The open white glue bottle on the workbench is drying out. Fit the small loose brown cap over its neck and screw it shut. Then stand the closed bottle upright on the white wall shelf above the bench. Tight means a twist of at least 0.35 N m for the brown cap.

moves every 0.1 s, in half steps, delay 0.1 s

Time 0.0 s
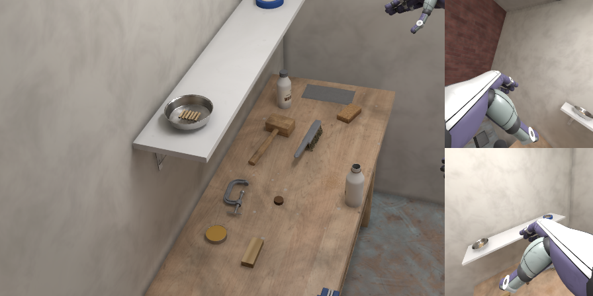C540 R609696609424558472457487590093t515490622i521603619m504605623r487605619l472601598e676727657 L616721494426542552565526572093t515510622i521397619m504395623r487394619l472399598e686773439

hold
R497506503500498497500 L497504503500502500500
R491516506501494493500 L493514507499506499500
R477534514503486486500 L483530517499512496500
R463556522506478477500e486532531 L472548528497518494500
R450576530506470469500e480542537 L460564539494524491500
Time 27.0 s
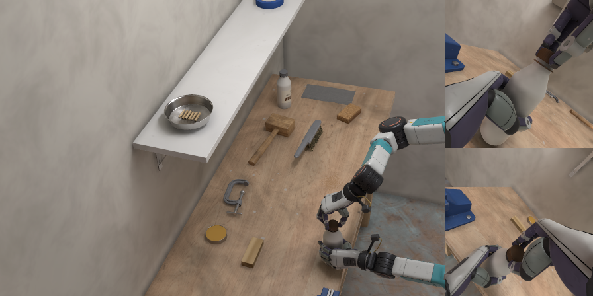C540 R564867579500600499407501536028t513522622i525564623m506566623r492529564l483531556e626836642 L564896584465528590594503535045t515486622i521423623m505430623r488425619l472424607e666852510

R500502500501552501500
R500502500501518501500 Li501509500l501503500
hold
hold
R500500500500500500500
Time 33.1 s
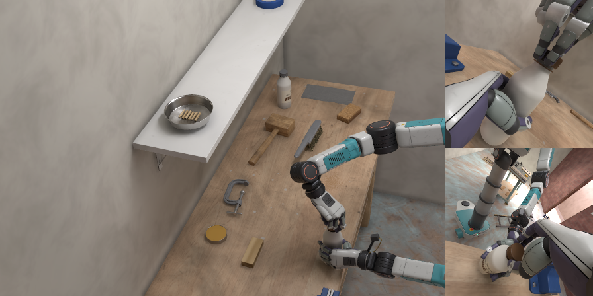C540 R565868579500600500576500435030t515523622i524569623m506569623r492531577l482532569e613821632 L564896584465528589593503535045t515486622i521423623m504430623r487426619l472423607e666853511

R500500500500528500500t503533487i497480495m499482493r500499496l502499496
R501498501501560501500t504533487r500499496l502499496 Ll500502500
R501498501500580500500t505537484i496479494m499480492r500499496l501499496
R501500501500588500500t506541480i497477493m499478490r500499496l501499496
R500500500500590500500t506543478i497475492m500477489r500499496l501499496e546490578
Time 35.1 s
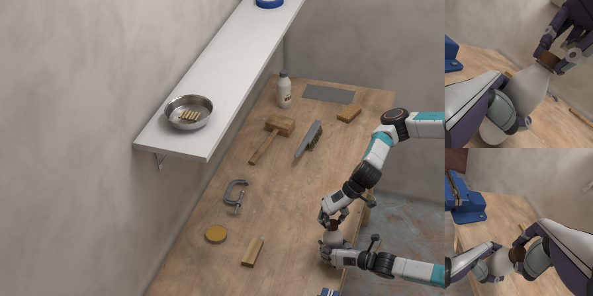C540 R565868579500600499401500485026t503525621i524562623m510569623r493529564l483531556e631828656 L564896584467528590594503534045t514486622i522422623m504430623r487425620l472422607e665852510

Rt525544477i496482494 Lt500472493m500517493r501506499
R501498501503506500500t515523494i498491498m497486495 L497500500500498500500t500486498i500504500m500509497r500503500l500501500
R501498501501508499500t500499500i500501500m500501500r500500501 L497500500500500500500t500501500i500499500m501500500r499500500l500499500
R500498500500508500500r500500501 Lm501500500r500499500
Ri500501500r500500499 L499500499m500500499
R503500500t502500500i500501500m500500499r500500499 Lt500499500i499500500m500500499r501499500l500499500
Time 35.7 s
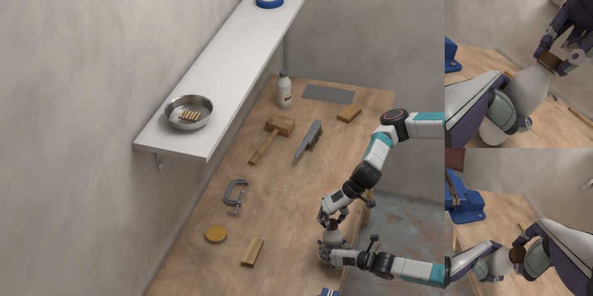C540 R565868579500600500401500489030t501522621i525564623m510572624r493529565l483531557e630828655 L564896584468529590594503533050t514489623i522420623m505428624r487423620l472420607e664851510

R503500500t502499500i500502500m500501500 Lt500500499i500499500m500499500r500499500l500499500
Rt503496500i500506500m500504500r500500501l500500501 Lt500504499i500496500m500495500r500494500l500495499
Rt509493500i500511500m499507499r499501505l500500502 Lt500507499i500492500m500488499r500489499l501494498
R501492499500498500500t510494501i499513500m497509500r499500506l499501507 Lt500511499i500488499m500483499r500488500l500490497
R501482499500496500500t508494501i499512500m497510500l500500508 Lt500510500i500489499m500484500r500488500l500491497
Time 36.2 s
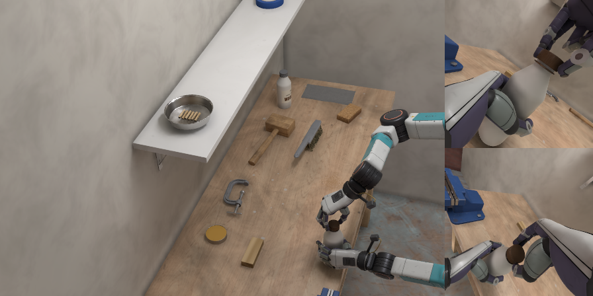C540 R565868579500600500401500489042t507518621i525572623m509577623r492529567l483531558e630828655 L564896584467529590594503534063t514494622i521414623m504419623r487415619l473415605e665851510

R500468500497498500500t505493501i499511500m498510500r499501504l499501510 Lt501509500i500489497m500487500r500489500l499492497
R496458501494502500500t503491500i500511500m499510500r500501503 Lt501509500i500491497m500489500r500490500l499492497
R486450503484506499500t502490500i500511499m499511499r500501503l500501506 Lt500508500i500491497m500489499r500492500l499492496
R476450501475512497500t501489500i500511499m499511500r500501503l501501502 L501500499m500491500r500495501l500493496
R467458504463518497500t500489500i500510498m500511500r499501503l501501502 L504498493500498500500i500497499
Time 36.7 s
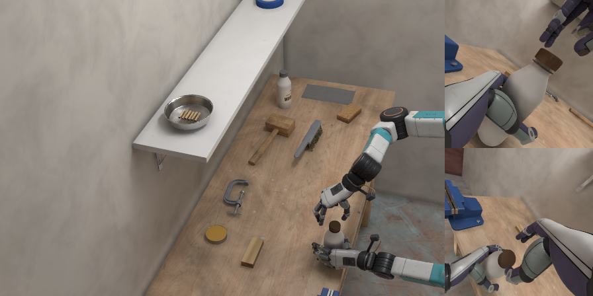C540 R563858579501600491400500491071t515506622i524590623m506593623r492530575l482531569e630825656 L564896584467528590594503534093t515508622i522398620m504399623r487399620l472402600e665851510

R460470508452522497500t500489500i500510497m500511500r499501503l500501502 L509496483500496500500r500497500l500498499e516514482
R460482520446522497500t500489500i500509497m500507500 L514494466r500496499e519514459
R463494534446522500500 L519492451e521514439
R472508551446520503500t500496500 L524490436e530518428
R477518565448520507500 L531484432
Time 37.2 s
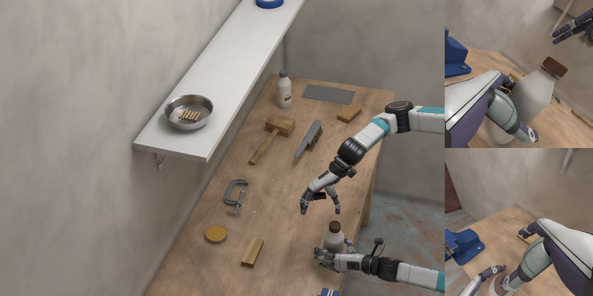C540 R552853585496583444401503512093t515490622i524604619m506605623r491532578l481532571e639822666 L567895573465529589593503535093t515510622i522396619m504395623r487394620l472399598e671856498

R486524576452520514500e558452558 L538478434
R493526578456518521500e552450550 L544474439
R505530562463514522500e551490531 L550470445501500501500
R521540541466512520500e562556512 L557466452
R534552531467512518500 L562460455
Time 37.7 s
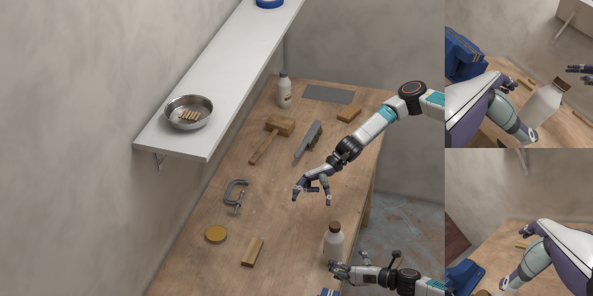C540 R550858601476556421403495526093t515490622i524604619m506605623r491532578l481532571e654819676 L578889559465528589593504536093t515510622i522396619m504395623r487394619l472399598e677850473

R549572519465514515500 L572452451
R562588500463514514500 L578448448500502500500
R572594485462512513500 L572452451
R572592479463512511500 L560460461
R565586480466510508500 L540472475
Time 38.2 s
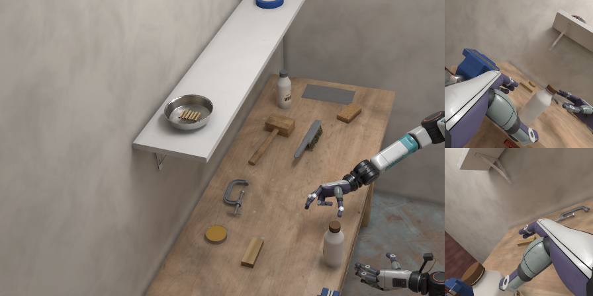C540 R565878602461522411408493539093t515490622i524604619m506605623r491532578l481532571e680852664 L597877545465529589593503536093t515510622i522396619m504395623r487394619l472399598e687839452

R551570483472508508500 L523482486
R534548489480506506500 L509492494
R521528493489502503500
R510512496496500501500
L501500501
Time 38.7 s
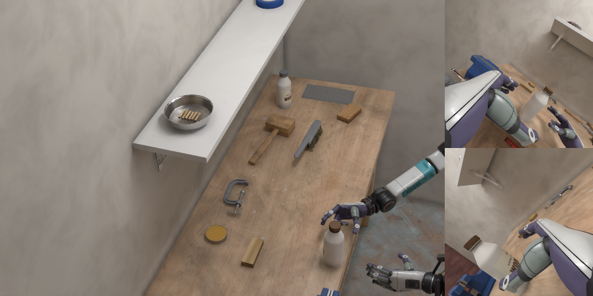C540 R575892599455503411411497545093t515490622i524604619m506605623r491532578l481532571e687860655 L602873542465529589593504535093t515510622i522396619m504395623r487394619l472399598e690837449

hold
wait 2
Ri499500500r500500502
Ri498500500m499500500r499504517l500502508
Ri498500500m498500500r496529539l497513525
Ri498500500r497557540l490545534
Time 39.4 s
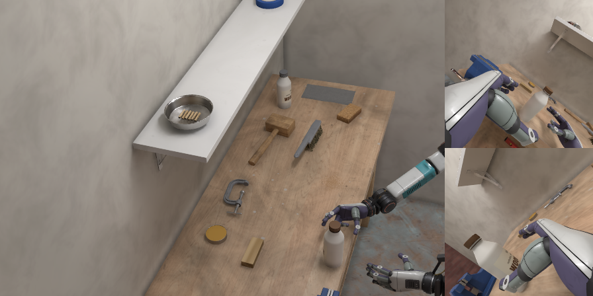C540 R575892598455503411411496545093t515490622i523604619m506605623r490533588l481533575e687860655 L602873542465528589594504535093t515510622i522396619m504395623r487394619l472399598e690838449

Rr498561525l490562521
Rl493550506
Rr500522498l499528495
Rr500513497l501510496
R499500496t500503500i500498501m500498500r500505498l501502499
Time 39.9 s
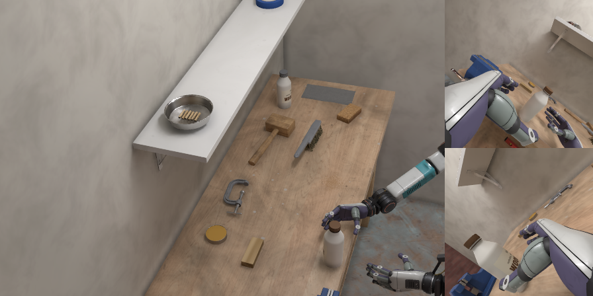C540 R575892598455503411411496545093t515490622i521604619m504605623r488599621l471596601e687860655 L602873542465528589594504535093t515510622i522396619m504395623r487394619l472399598e690838449

R493502479501502499500t500505500i500495502m500495500r500499498l500498501
R486504460503504497500r500497499
R476506439504504499500t500504500i500496501m500495500r500497499l500499500
R468506425t500504500i500496501m500495500r500495500l500499500
R464506424t500504500m500495500
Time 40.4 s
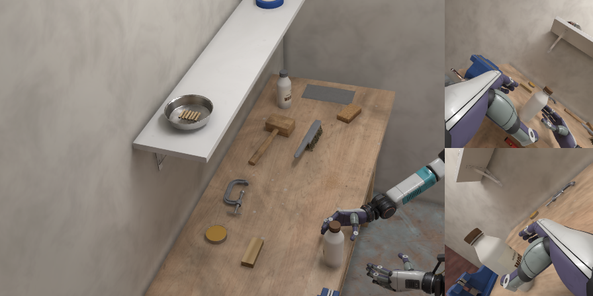C540 R571893588453505412412496547088t515496622i521598621m504599623r488600619l472595602e685868644 L602873542465528589593504535093t515510622i522396619m504395623r487394619l472399598e690838449

R465506433t500504500i500499500l500502499
R475504452l500503499
R485502470i500499501l500503499
R493500487l500498501
hold
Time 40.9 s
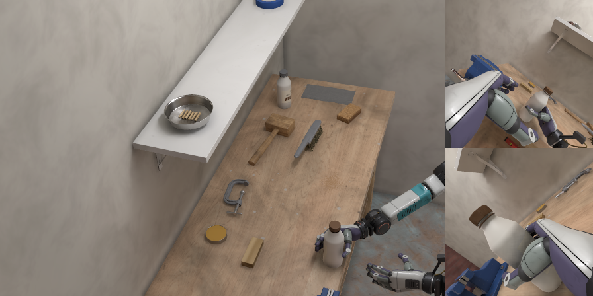C540 R564895574453505412412496547080t515500622i521596621m504595623r488596619l472597601e679872634 L602873542465528589594504535093t515510622i522396619m504395623r487394619l472399598e690837449

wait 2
Rt500501500i500498501m500498500r500497500l500503499
Rt500504500i500495501m500495500r500495500l500501500
Rr500495500
Rt500504500i500496501m500495500r500495500l500498501
Rt500503500i500496501m500495500r500495500l500496502
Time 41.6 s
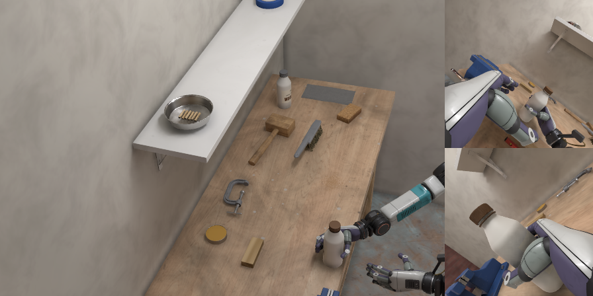C540 R564895574453505412412496547073t515503622i521591622m504591623r488591619l472596602e679872635 L602873542465528589594504535093t515510622i522396619m504395623r487394619l472399598e690838449

Rt500503500m500495500r500495500
Rt500503500i500499500m500495500r500495500l501496502
Rt500503500i500501500m500495500r500495500l501496502
Rt500503500m500495500r500495500l500496501
Rt500503500m500495500r500495500l500496501
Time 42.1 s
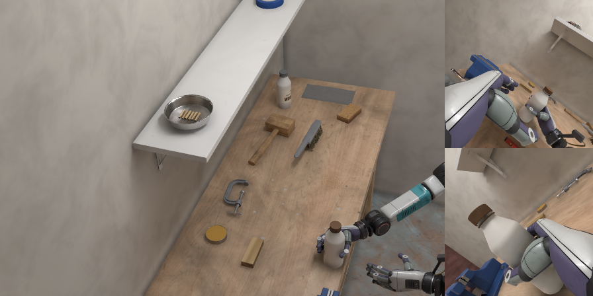C540 R564895574453505412412496547063t515508622i521589623m504583623r488583619l472589604e679872635 L602873542465528589594504535093t515510622i522396619m504395623r487394619l472399598e690838449

Rt500503500m500495500r500495500l500497501
Rt499500500m499495500r500495500l500501500
Rt500498500m499495500r500495500l500501500
Rm500495500r500495500l500498501
Rm500495500r500495500l500496501
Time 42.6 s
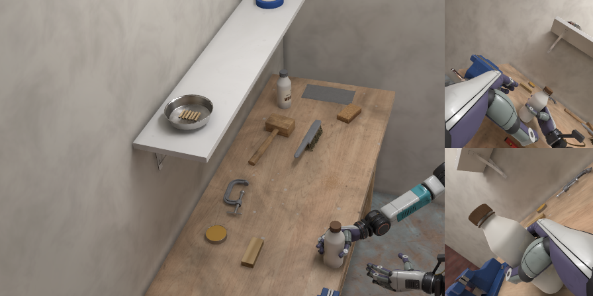C540 R564895574453505412412496547059t515508622i521590623m504576623r488576619l472588605e679872634 L602873542465528589594504535093t515510622i522396619m504395623r487394619l472399598e690838449

Rm500494500r500495500l500496501
Rm500494500r499500500l500496501
Rm500494500r500501500l500499500
Rt500504499i500499500m500499499l500498500
Rt501519498i500491501m500496498r500500499l500496501
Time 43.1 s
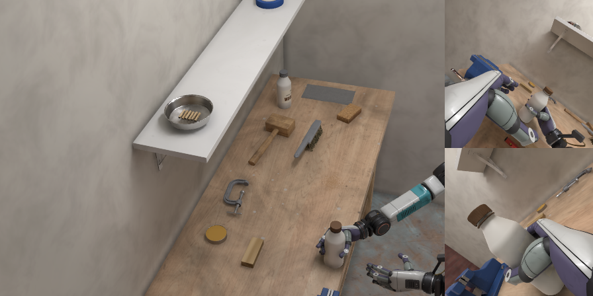C540 R564895574453505412412496547057t515507622i521590623m504569624r487574620l472582606e679872635 L602873542465528589594504535093t515510622i522396619m504395623r487394619l472399598e690838449

Rt502532494i499484501m500493497r500498499l500494501
Rt502536491i499481500m501488496r500496499
R500496500t501532492m501487496r500495500l501500500
R500484500t500532491i500482499m501485495l501494501
R501464501i500485499r500495499
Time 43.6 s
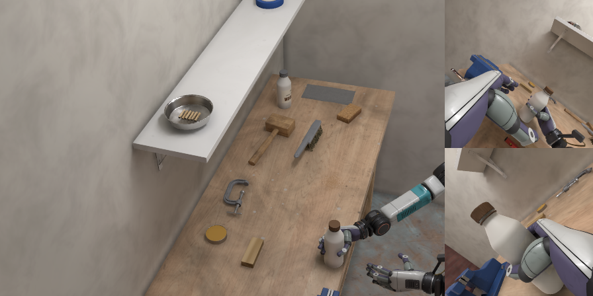C540 R564894574453505412412496547044t517516621i520582623m504569623r487573619l472580607e679872635 L602873542465528589594504535093t515510622i522396619m504395623r487394619l472399598e690838449

R500438503500502500500i500487500r501494499l501499500
R499416507500504500500r501494499l502496501
R493404518500508500500t499529492i501488500r500497500l502495501
R490400532500512500500i501484499m500488496l501498500
R486400548500518500500r500498500l501496500
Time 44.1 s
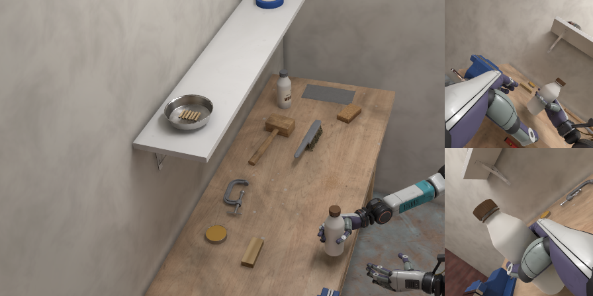C540 R562872579448505415415497552041t517518621i521581623m504567622r487571619l472579607e685873632 L602873542465528589594504535093t515510622i522396619m504395623r487394619l472399598e690838449

R481402558500524500500e507518451
R479402561500526500500t499529492i500488500r500498500l502497500
R479402561500526500500i500489500l501493501
R479400561500526500500e468508450
R479402561500526500500i500485499r500499499e455498483
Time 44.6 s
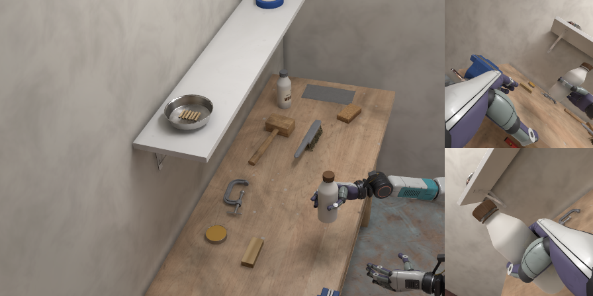C540 R557848594431506427427497569041t516518621i521582623m504567622r487572620l472579607e682877619 L602873542465528589594504535093t515510622i522396619m504395623r487394619l472399598e690838449

R479402561499526501500e445492507
R480402562499526501500e436490501
R479400561500526500500t499529492i500488500r501495499l502493501
R479400561500524500500e417484473
R479402561500522500500t498529492r501496499l502496500
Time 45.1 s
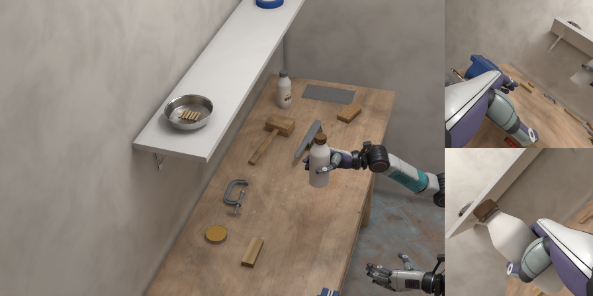C540 R550821611416505446446497584041t516518621i520580623m504567622r488571619l471579607e664874617 L602873542465528589594504535093t515510622i522396619m504395623r487394619l472399598e690838449

R480402562501520499500
R481402564501518499500i501484499m501489496r500498500
R481402564501514501500e419450532
R481402564501512501500e425444541
R481404566500512500500i500488500l502497500e426436539
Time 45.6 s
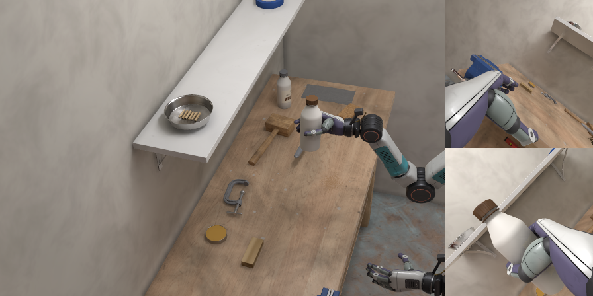C540 R544795629408505460460497592040t516518621i521579623m504567622r488571619l472579607e641862622 L602873542465528589593504535093t515510622i522396619m504395623r487394619l472399598e690838449

R481404566500512500500e431432535
R483402565500512500500e435426537
R483402565500512500500e440422537
R483402565500512500500t497528492i500483499e446418534
R483402565500512500500e453414532
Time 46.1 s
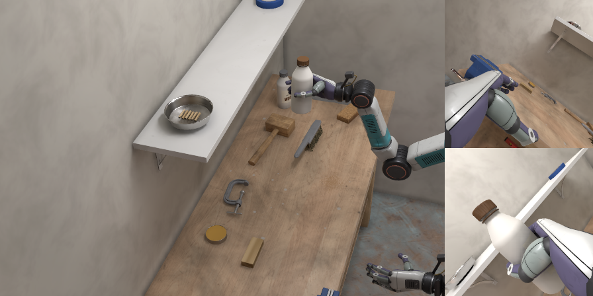C540 R538769648405505471471497596042t516518621i521583623m504567622r488571619l472580607e624841632 L602874542465528589593504535093t515510622i522396619m504395623r487394619l472399598e690838449

R484404564500512500500e459412532
R484410561500512500500i501488499
R486422554500510500500
R490442538500508500500
R496464521
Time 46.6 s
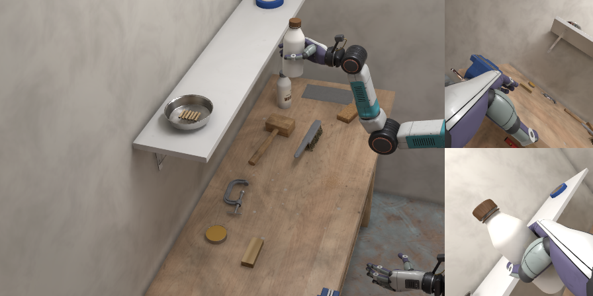C540 R533745665402505481481497598039t516518621i521578623m504567622r488572619l472580607e615820638 L602873542465528589594504535093t515510622i522396619m504395623r487394619l472399598e690838449

R499484507i500491500l501497501
hold
hold
hold
hold
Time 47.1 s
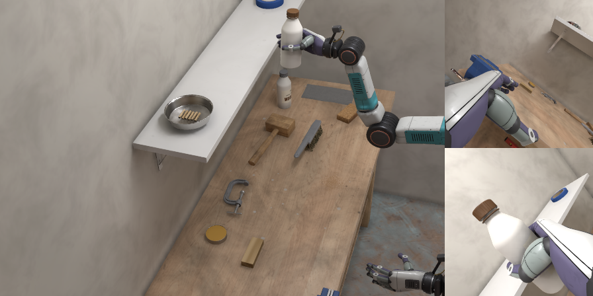C540 R533743666402505482481497598040t515518621i521580623m504567622r488572619l472581607e615818639 L602873542465528589594504535093t515510622i522396619m504395623r487394619l472399598e690838449

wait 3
R494498503
R483500506501500499500
R463502514
R445502521
R431504527
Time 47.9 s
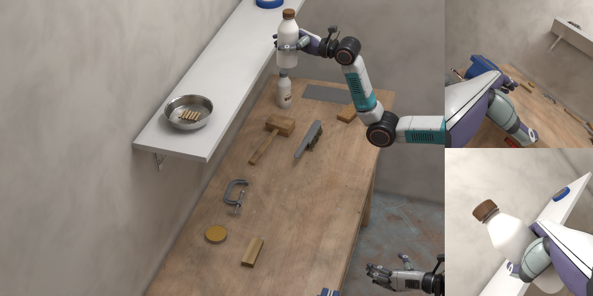C540 R527744668402506482481497598040t515518621i521580623m504567622r488572619l472581607e613815638 L602873542465528589594504535093t515510622i522396619m504395623r487394619l472399598e690838449

R424504528t499527493i500488500m500489497r500496499l502497500
R424506528
R426506525
R429506525501502501500
R433506524
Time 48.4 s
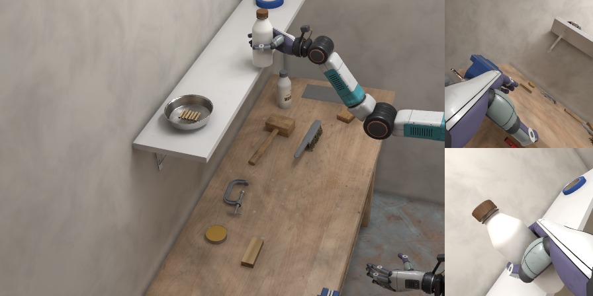C540 R504746677402506482482496598042t515518621i521582623m504568623r488571619l473581606e610802636 L602873542465528589593504535093t515510622i522396619m504395623r487394619l472399598e690838449

R441506522
R450504518
R466502511
R480500506
hold
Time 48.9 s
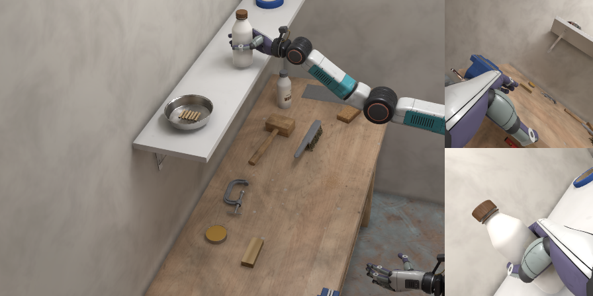C540 R492748681402505482482496598042t515518621i521582623m504568623r488571619l473581606e609785634 L602873542465528589594504535093t515510622i522396619m504395623r487394619l472399598e690838449

hold
hold
hold
R501502499i500485499l500498500
R501506499
R503508500
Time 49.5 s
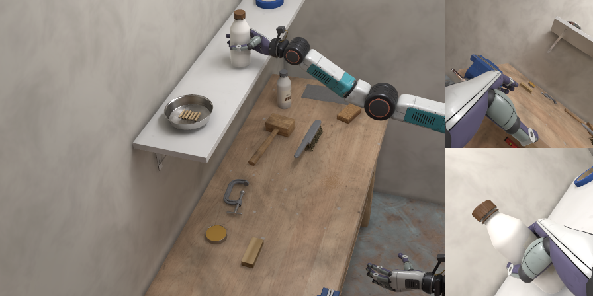C540 R491749681402505482482496598040t515518621i521579623m504568623r488572619l472581606e609785634 L602874542465528589594504535093t515510622i522396619m504395623r487394619l472399598e690838449

R503510500
R501512501i500490500
R501496501
hold
hold
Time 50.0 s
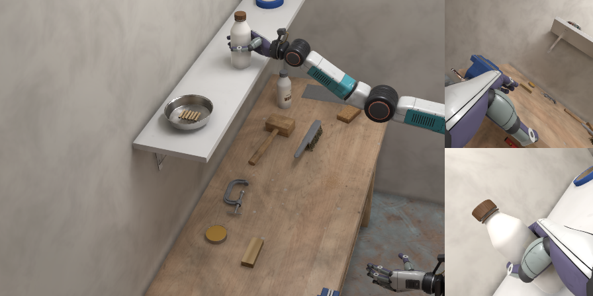C540 R492749681402506482482496598041t515518621i521581623m504568623r488572619l472581606e609786634 L602874542465528589594504535093t515510622i522396619m504395623r487394619l472399598e690838449

R501498499
hold
hold
R501498501500502500500t499517497i500492500m500493498r500497500l501498500
R501498501500504500500t500503500i500499500m500499500r500499500l500499500
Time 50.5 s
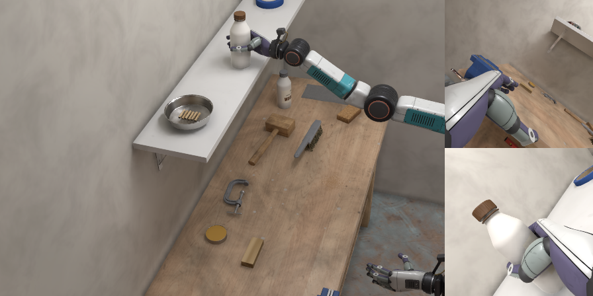C540 R491749681402505483483496598042t515518621i521581623m504568623r487572619l472582606e609786634 L602873542465528589594504535093t515510622i522396619m504395623r487394619l472399598e690838449

Rt500499500i500501500m500501500r500501500l500501500
Rl500499500
Rt500500499i500499500m500500499r500501500l501499500
Ri500499500l500501500
Rt499497499i500502500m500503499r500504500l500503499
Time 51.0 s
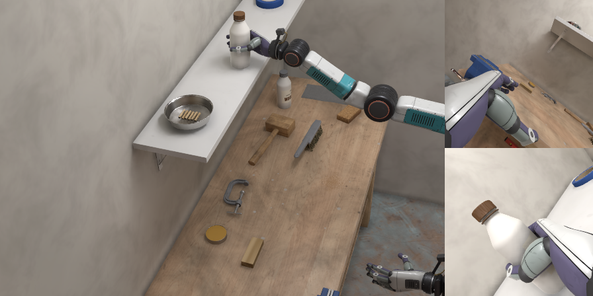C540 R491749681401505484484496599048t516515621i521585623m504571623r487574620l472582606e609786633 L602873542465528589594504535093t515510622i522396619m504395623r487394619l472399598e690838449

Rt499493500i500508499m500511500r500510500l500507498
Rt499488500i500514497m500519499r500517500l500511496
Rt500484501i500516496m500521500r500517500l500510496
Rm500517500r500514500l500509496
Rt500490500m500513500r500511500l500507496
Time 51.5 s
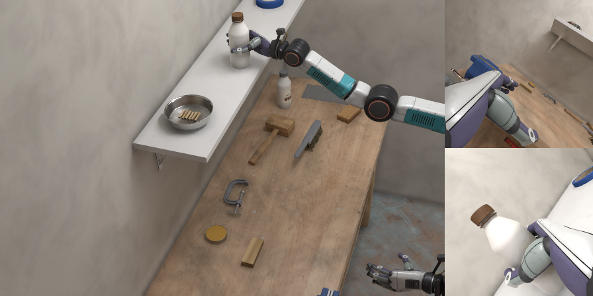C540 R491749681401505484484496599085t515498622i521602620m504593623r487594620l472595602e609786633 L602873542465528589594504535093t515510622i522396619m504395623r487394619l472399598e690838449

Rt500492500m500511500r500511500l500507496
R503498500m500508500r500509500
R511498503500498500500l500502499
R525498506500496500500
R549496510
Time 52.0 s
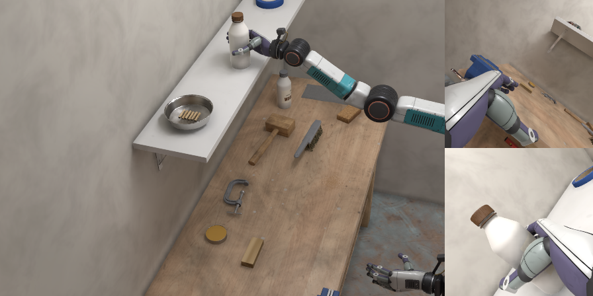C540 R494749682402506483482496598093t515490622i521604619m504605623r487606620l472602598e609790635 L602874542465528589594504535093t515510622i522396619m504395623r487394619l472399598e690838449

R569496513
R585494514
R592492513
R598494507
R602494500
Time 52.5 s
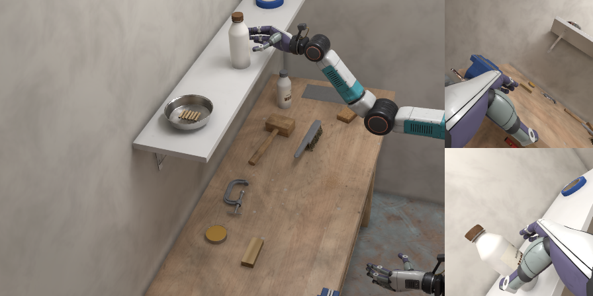C540 R514748685402505483482496598093t515490622i521604619m504605623r487606620l472601598e614810642 L602873542465528589594504535093t515510622i522396619m504395623r487394619l472399598e690838449

R603496490e531556526
R596496486
R572496488
R545498492
R520500497
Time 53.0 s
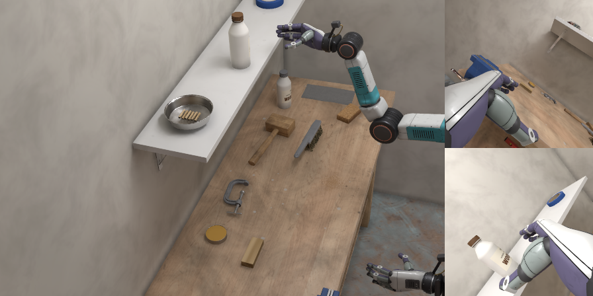C540 R538747682402505482482496598093t515490622i521604619m504605623r487606620l472601598e620821646 L602873542465528589594504535093t515510622i522396619m504395623r487394619l472399598e690838449

R506500500
hold
hold
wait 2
R500498503
hold
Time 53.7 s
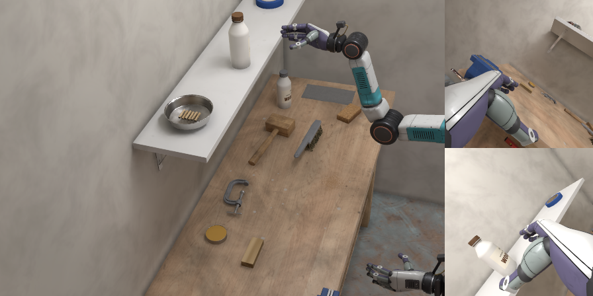C540 R539747682402505482482496598093t515490622i521604619m504605623r487606620l472601598e620821646 L602873542465528589594504535093t515510622i522396619m504395623r487394619l472399598e690838449

hold
hold
hold
hold
hold
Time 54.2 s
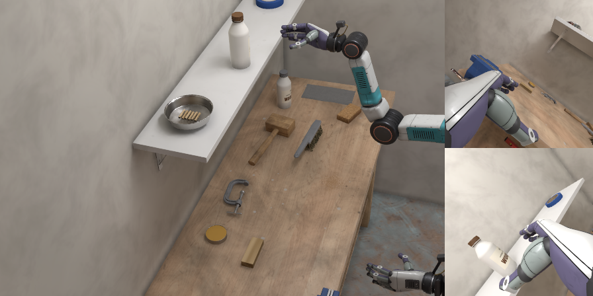C540 R538747682402505482482496598093t515490622i521604619m504605623r487606620l472601598e620821646 L602873542465528589594504535093t515510622i522396619m504395623r487394619l472399598e690838449

hold
hold
hold
hold
hold
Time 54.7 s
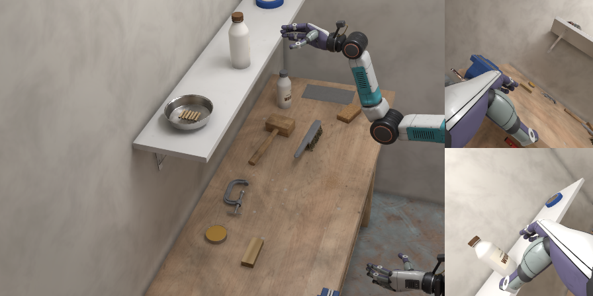C540 R538747682402505482482496598093t515490622i521604619m504605623r487606620l472601598e620821646 L602873542465528589594504535093t515510622i522396619m504395623r487394619l472399598e690838449

done
